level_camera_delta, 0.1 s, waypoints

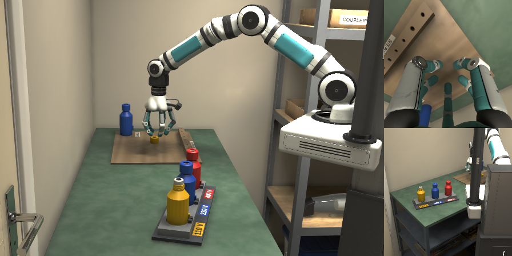R -115 474 1600, 0 100 -1, -100 0 -1, 46, tips 0 -31 147, 29 -9 146, 18 25 147, -18 25 146, -29 -10 146. Base. Camera 581, 1 27 96, 100 -4 0

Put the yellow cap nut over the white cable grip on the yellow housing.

R484518585501464501501t500500500i500500500m500500500r500500500l500500500 B500500500
